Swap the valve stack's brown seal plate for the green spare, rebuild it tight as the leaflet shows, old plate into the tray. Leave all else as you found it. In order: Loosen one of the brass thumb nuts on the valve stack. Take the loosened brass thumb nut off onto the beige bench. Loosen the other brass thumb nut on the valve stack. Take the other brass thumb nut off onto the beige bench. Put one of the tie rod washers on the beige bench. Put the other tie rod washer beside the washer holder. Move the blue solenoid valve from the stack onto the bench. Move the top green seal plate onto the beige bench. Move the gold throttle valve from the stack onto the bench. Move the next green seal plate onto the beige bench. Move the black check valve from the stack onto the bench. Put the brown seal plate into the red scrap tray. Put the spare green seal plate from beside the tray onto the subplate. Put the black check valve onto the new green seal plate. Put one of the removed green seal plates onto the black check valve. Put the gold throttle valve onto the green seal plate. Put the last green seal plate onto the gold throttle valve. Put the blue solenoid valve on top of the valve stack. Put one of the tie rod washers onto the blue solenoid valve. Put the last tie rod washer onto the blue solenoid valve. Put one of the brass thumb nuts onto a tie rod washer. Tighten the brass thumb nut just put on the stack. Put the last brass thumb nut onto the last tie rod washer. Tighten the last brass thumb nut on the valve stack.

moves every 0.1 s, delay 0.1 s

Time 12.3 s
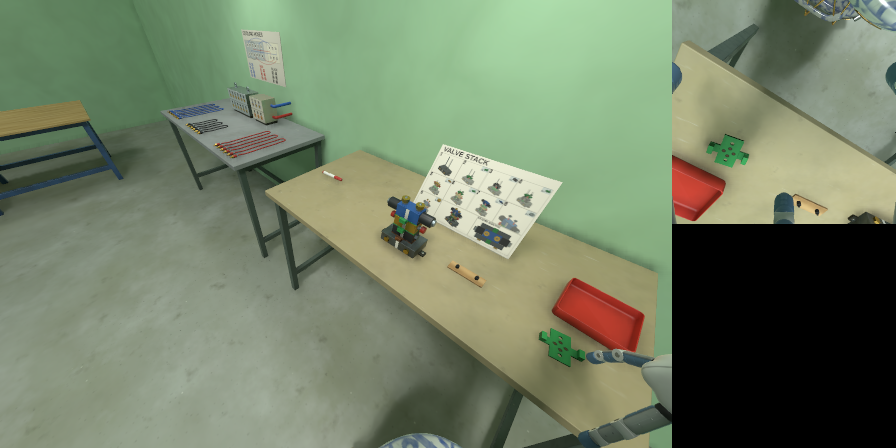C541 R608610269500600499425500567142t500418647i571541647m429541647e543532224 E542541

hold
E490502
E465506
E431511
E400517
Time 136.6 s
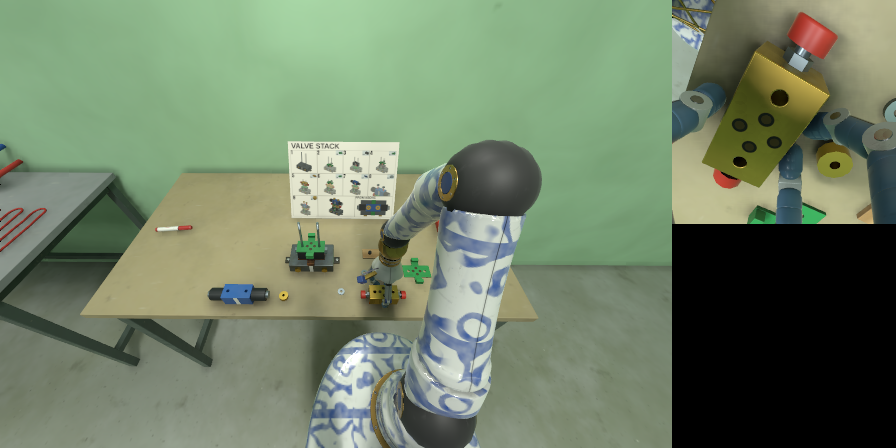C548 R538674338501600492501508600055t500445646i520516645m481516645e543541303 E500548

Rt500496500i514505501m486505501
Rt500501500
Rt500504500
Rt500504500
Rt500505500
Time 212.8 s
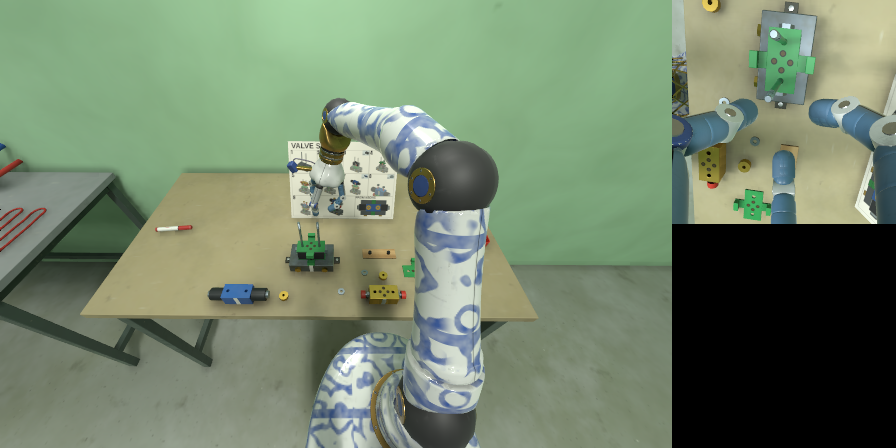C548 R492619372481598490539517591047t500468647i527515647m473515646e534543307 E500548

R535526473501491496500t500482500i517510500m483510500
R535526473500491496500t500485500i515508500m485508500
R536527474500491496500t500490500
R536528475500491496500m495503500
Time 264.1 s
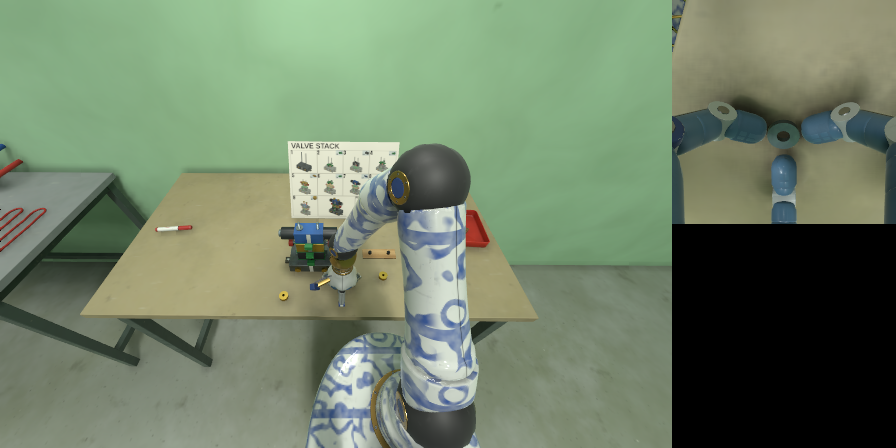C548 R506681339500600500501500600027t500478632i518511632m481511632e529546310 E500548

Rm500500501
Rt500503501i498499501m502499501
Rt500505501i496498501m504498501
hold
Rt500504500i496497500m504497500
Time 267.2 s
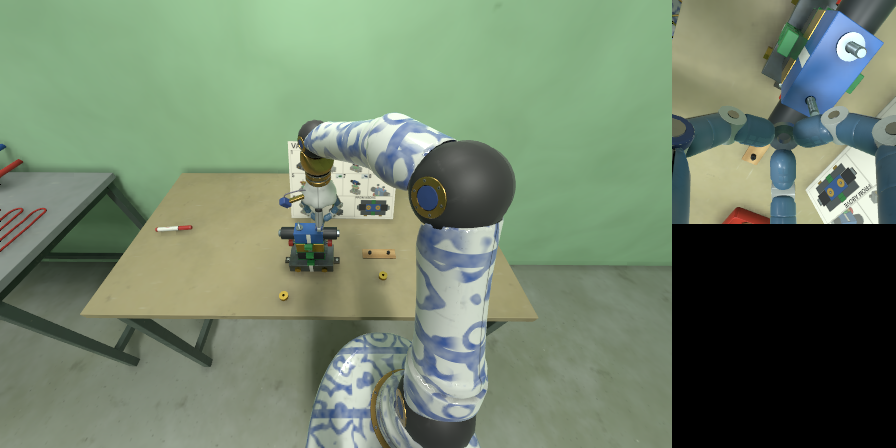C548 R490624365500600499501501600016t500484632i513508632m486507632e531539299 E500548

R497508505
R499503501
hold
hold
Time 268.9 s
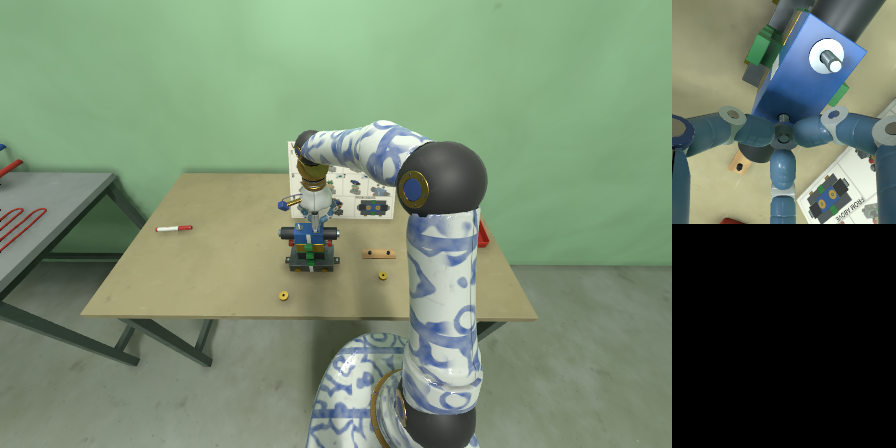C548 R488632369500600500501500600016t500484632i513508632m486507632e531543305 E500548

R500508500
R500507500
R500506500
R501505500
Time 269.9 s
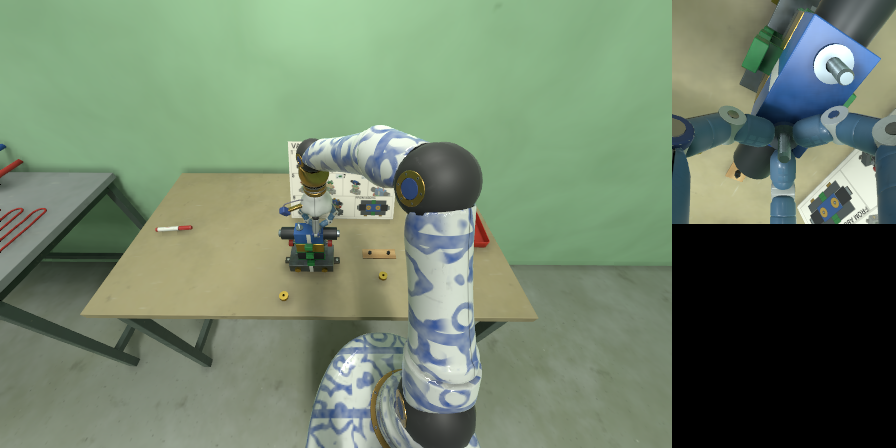C548 R488637369500600500501500600016t500484632i513508632m486507632e530544307 E500548

Rt500499500i501500500m499500500
Rt500498500i502501500m498501500
R500500500t500497501m497502500
Rt500495500i505503500m495503500
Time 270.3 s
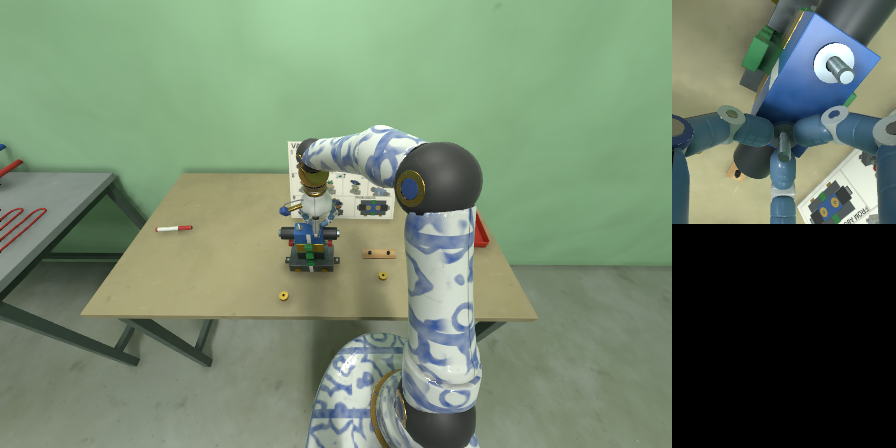C548 R488637369500600500501500600017t500483632i514508632m486507632e530544307 E500548

hold
Rt500497500
Rm499501500
hold
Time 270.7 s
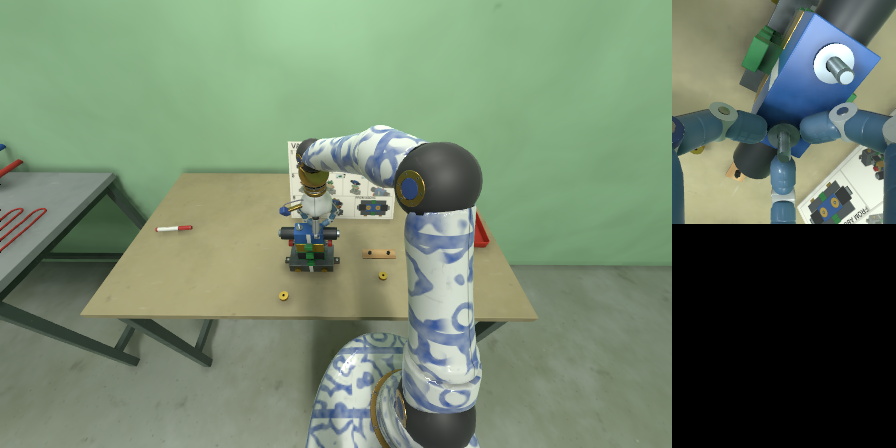C548 R488637369500600500501500600027t500478632i519511632m481510632e530544307 E500548

R500497500
R500492500
R500484500
R500477500
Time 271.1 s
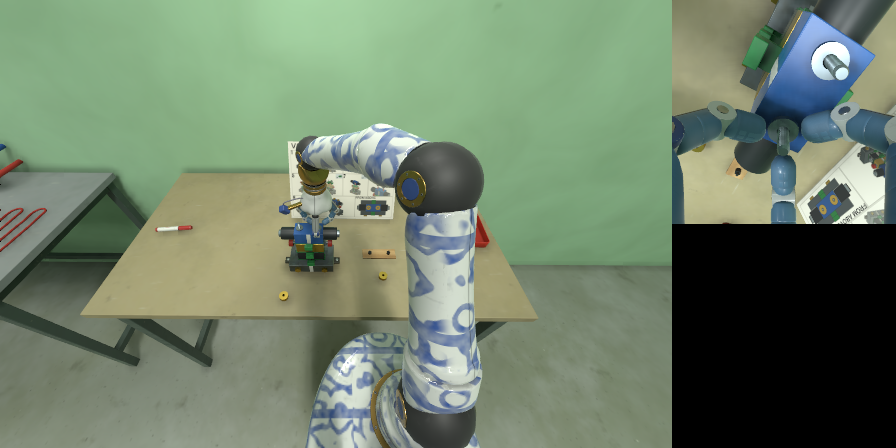C548 R488634369500600500501500600028t500478633i519511632m481511632e530543306 E500548

R500476500
R501481500
R500488500
hold
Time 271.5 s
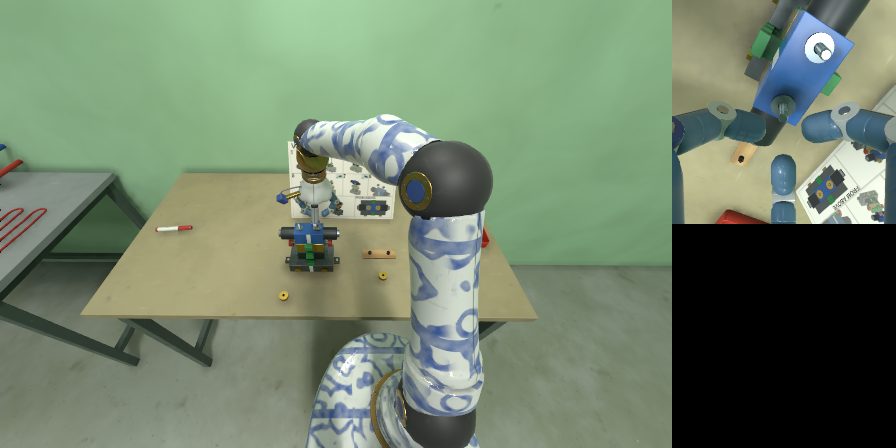C548 R488625369500600500501500600028t500478633i519511632m481511632e531542303 E500548

hold
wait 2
Rt500498502i502501502m498502502
Rt500485511i513508511m487508511
Rt500466516i532519517m468519517
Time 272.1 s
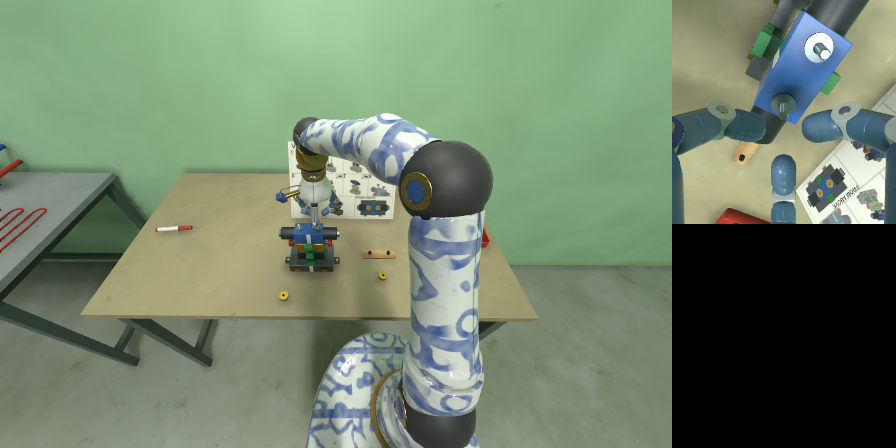C548 R488625369500600500501500600030t500477634i520511633m480511633e531542303 E500548

Rt500451512i545526512m455526512
Rt500455504i540523504m460523504
Rt500471498
hold
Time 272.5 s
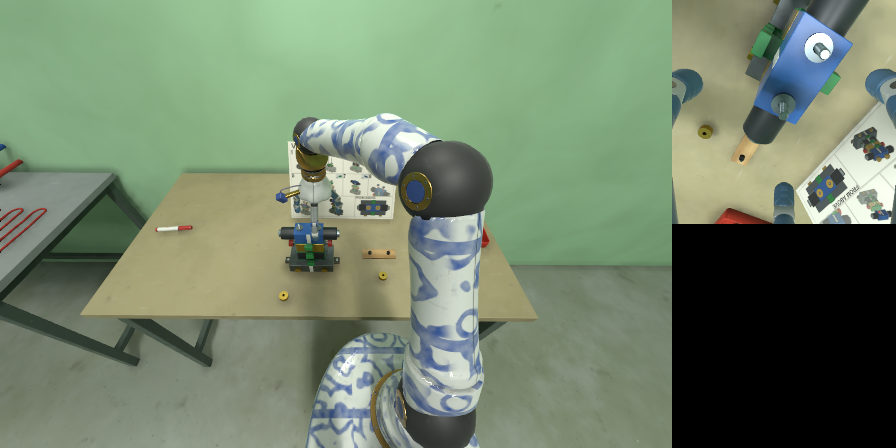C548 R488625369500600500501500600134t500425649i565537649m435538648e531542303 E500548

hold
hold
R499493497500494500500t500509500i496498500m504498500
R495486493500486500500t500513500i491495499m509495499
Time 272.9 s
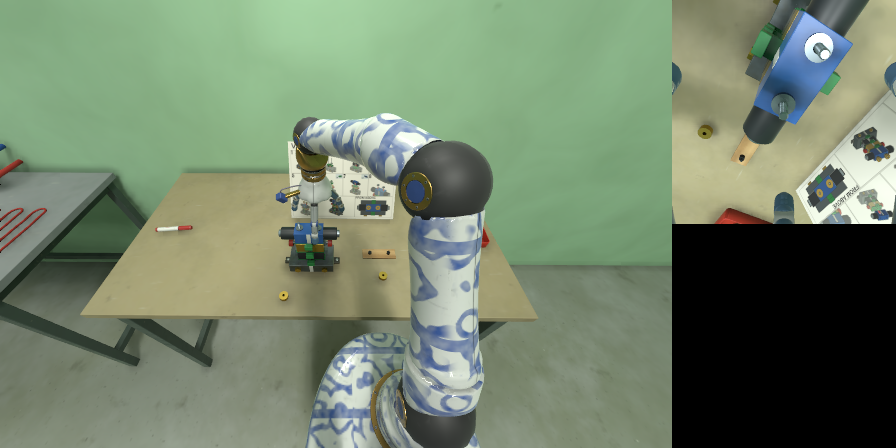C548 R488625369500600500500500600142t500418647i570541647m430541647e531542303 E500548

R487481483500475500500t500512500m509495500
R479481473500466500500t500508499i492495499m509495499
R473487465500461500500t500506500i491494500m509494500
R470497462500459500500t500505500i490494500m509494500
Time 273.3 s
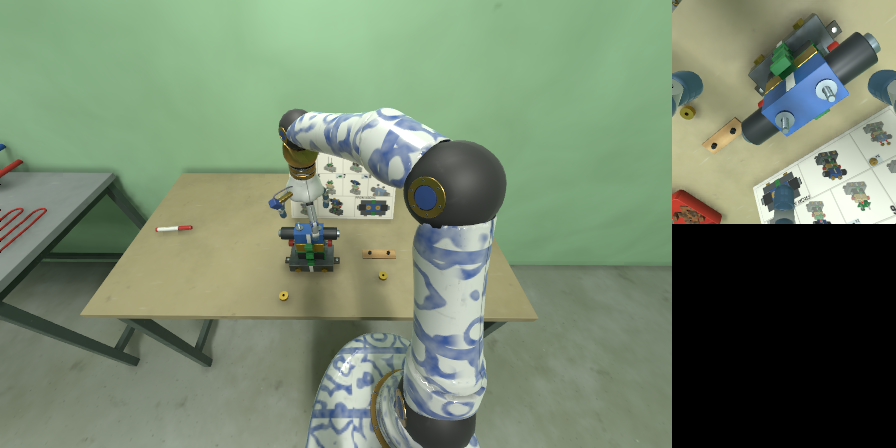C548 R481617360500600500460500592120t500433647i560535647m441534647e531539299 E500548

R471511464500458500500t500505500i490494500m510494500
R474523467500458500500t500506500i490494500m510495500
R478533472500458500500t500507500i490494500m510495500
R481539476499458500500t500507500i489494500m510494500
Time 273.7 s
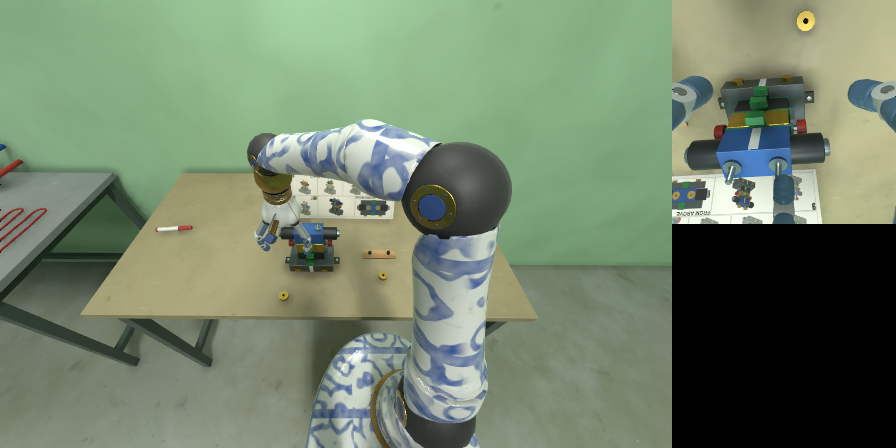C548 R469624346500600501414500550098t500440647i548527647m452528647e529537295 E500548

R485543481499458500500t500508500i490494500m510494500e497512522
R488546485500458500500t500508500i489494500m510494500e498515525
R491547489500458500500t500508500i490494500m510494500
R493548491500459500500t500509500i489494500m511494500
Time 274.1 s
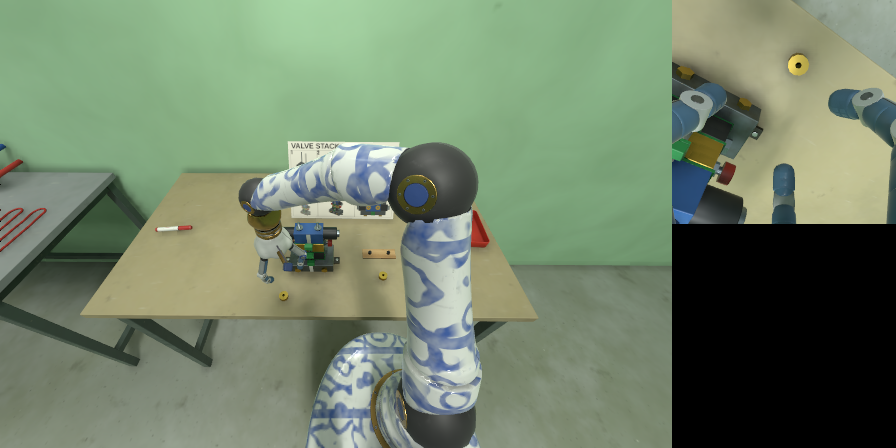C548 R463643338501600500401501488074t500449647i536520647m464521647e527542303 E500548

R495547493500460501500t500512500i490495500m510494500
R496543495501463501500t500512500i495498500m505497500
R498533496501472501500t500512500i496498500m504498500
R499521498500482500500t500506500i499499500
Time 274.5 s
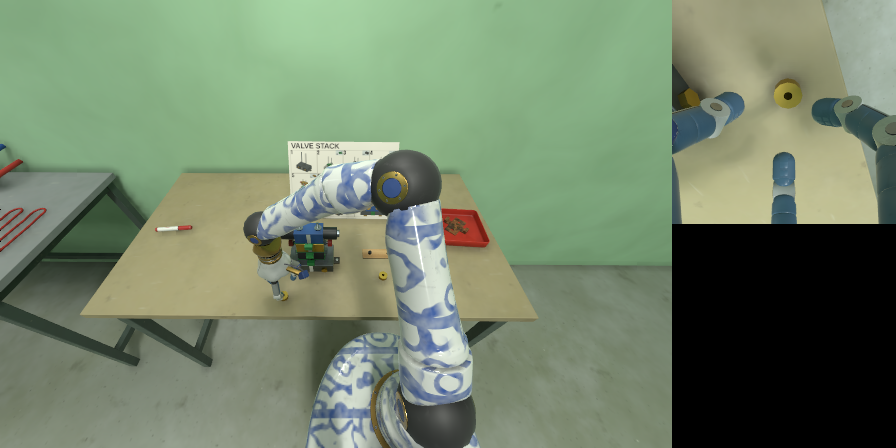C548 R460662335500600500423500436050t500462647i526515647m473515647e524551315 E500548

R501510500500492500500t500504499i492495498m509495498
R501503500t500502500i499499500m501499500
Rt500503499i497498499m503498499
R500499500t500510497i491495496m509495496
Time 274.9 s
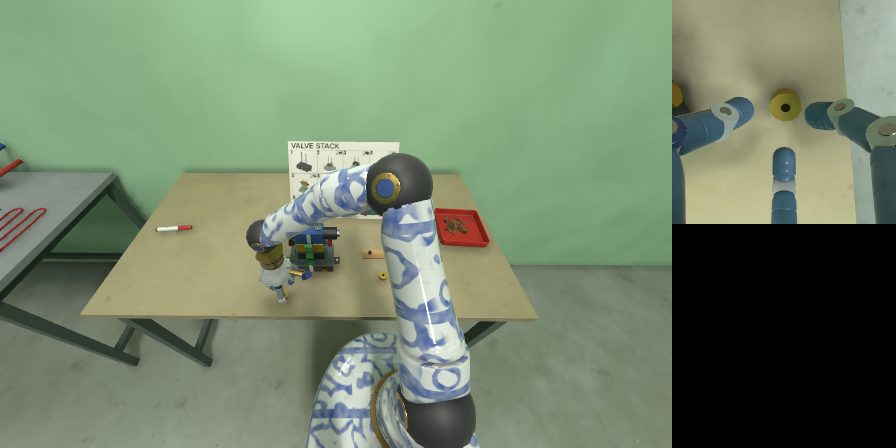C548 R460666334500600500431500428039t500468646i522513646m478513646e523555318 E500548

R500501501t500503500i502501500m498501500
R500506500i504502501
R499513499501500500500
R499517499
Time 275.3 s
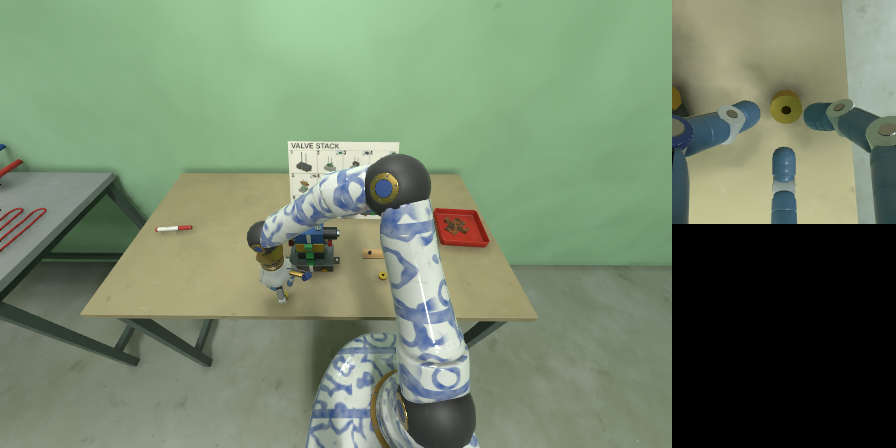C548 R460668335500600500431500428037t500472646i522513646m478513646e522555319 E500548

R499518500
R500514500500500501500
R500510500
R500505500
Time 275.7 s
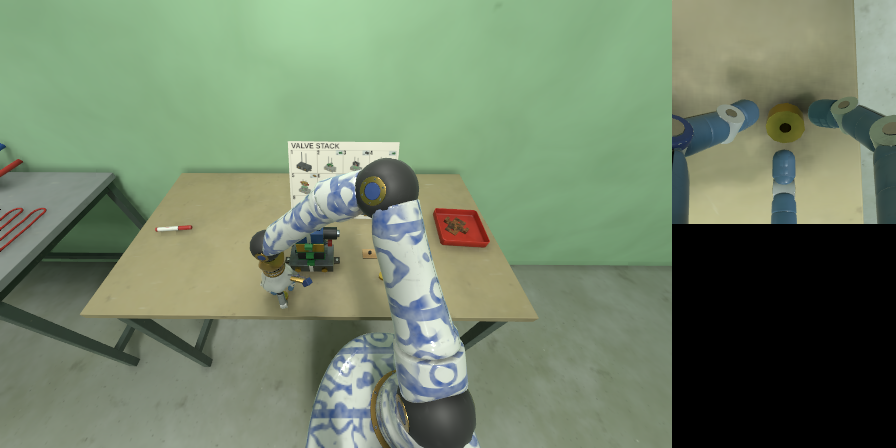C548 R460675334500600500431500428040t500472646i524514646m476514646e520558321 E500548

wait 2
Rt500502500i498499500m502499500
Rt500504500i496498500m504498500
Rt500504500
Rt500504500i496498500m504498500
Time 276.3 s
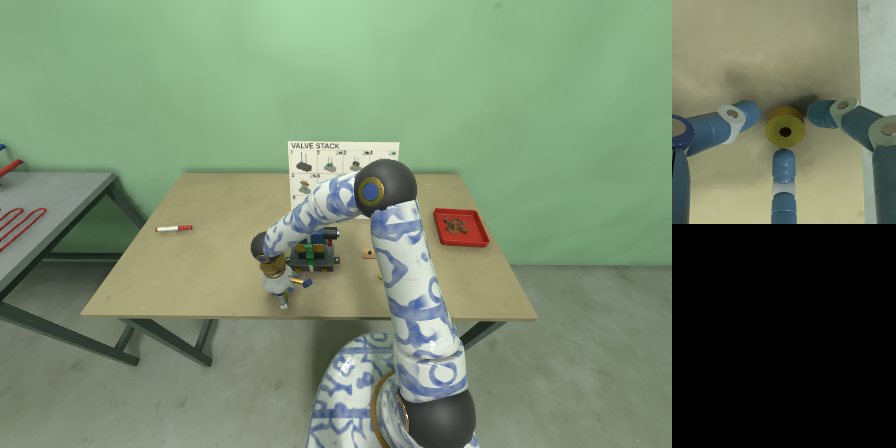C548 R460676334500600500431500428037t500473646i523513646m477513646e519559321 E500548

Rt500504500i496498500m504498500
Rt500504500i496498500
Rt500504500i496498500m504498500
Rt500504500i499499500m504498500
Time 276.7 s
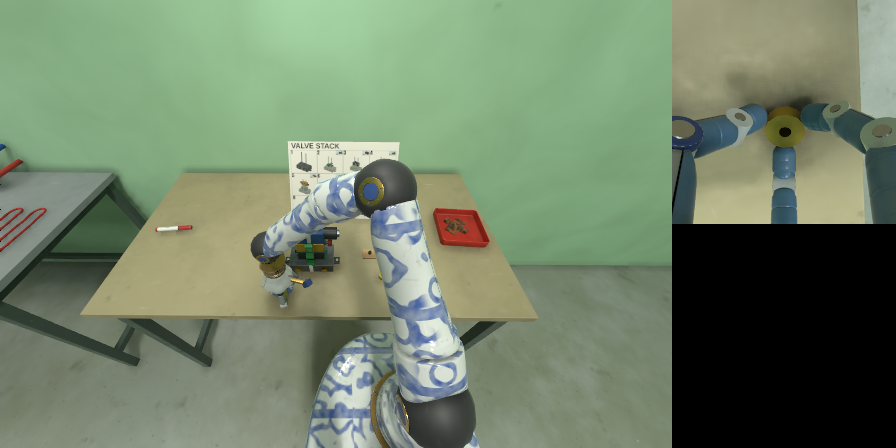C548 R460676334500600500431500428027t500479646i519511647m482511646e519559321 E500548

Rt500504500i501500500m499500500
Rt500504498i493496497m506496497
Rt500509495i485491492m513492492
Rt500511494i482490491m517490491
Rt500512494
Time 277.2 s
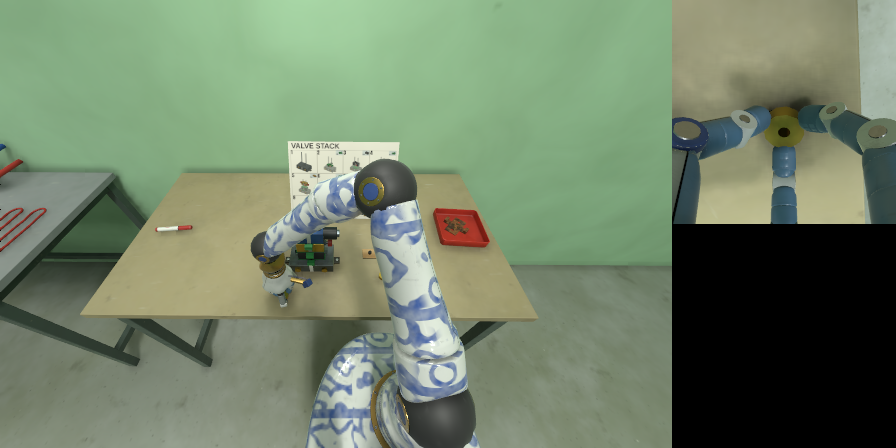C548 R460676334500600500431500428023t500481646i517510646m483510646e519559321 E500548

hold
hold
R500495500t500513494i484490491m516491491
R501489500500498500500m517491491
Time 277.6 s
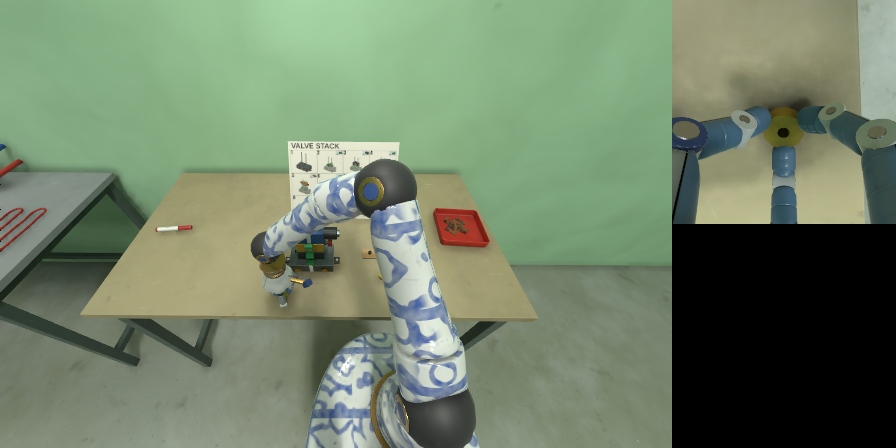C548 R460676334500600500431500428022t500481646i516510646m484509646e519559321 E500548

R501479502500491500500i483490491
R502469504500482500500t500514494m517490491
R504459510500473500500
R506452516500466500500e527493499
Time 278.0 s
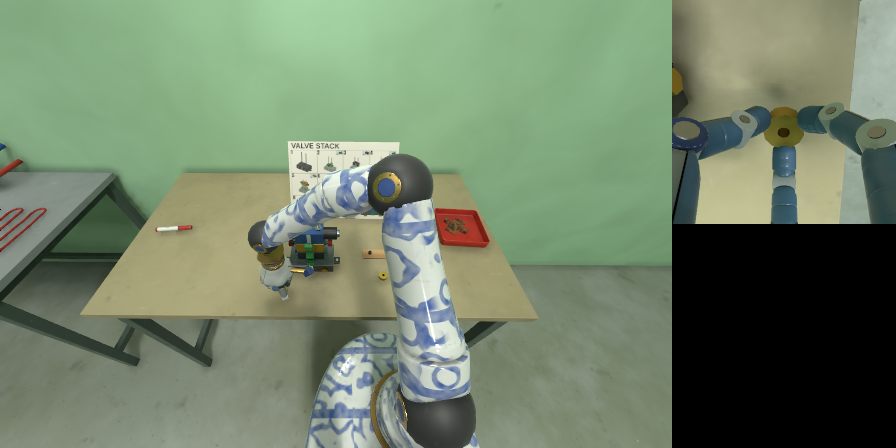C548 R461665336499600500445500416022t500481646i516510646m484510646e524555319 E500548

R508449520500463499500e527496500
R510450524500463499500
R511452526500463499500i483489490
R511453528500462500500
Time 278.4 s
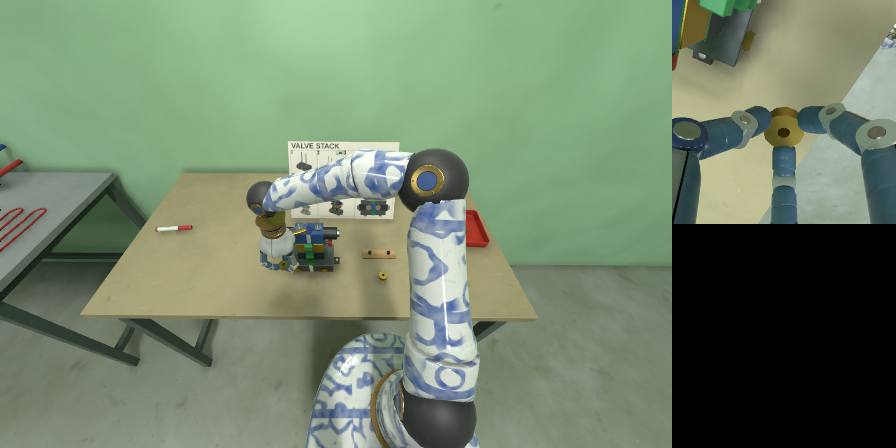C548 R464643345500600500496500400022t500481646i516510646m484510646e535553318 E500548

R512455530500462500500
R513457533500463499500
R514463536500464499500
R515472537500466499500
